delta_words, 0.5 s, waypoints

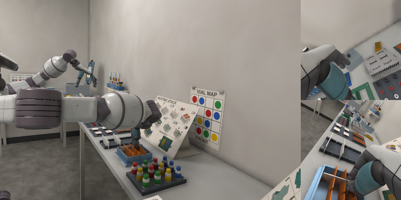R -59 402 985, -7 99 9, -28 -11 95, 0, tips 21 48 154, 25 67 156, 9 55 79. L -505 170 1591, 0 100 0, -84 0 -55, 119, tips 22 14 152, 30 -130 154, 6 -130 154. Base. Camera 458, 1 16 99, 100 -5 0

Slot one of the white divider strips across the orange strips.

R down 2 tipaway 0 open 2t500492500i498508499m500499504 L right 0 tipaway 0 B500500500
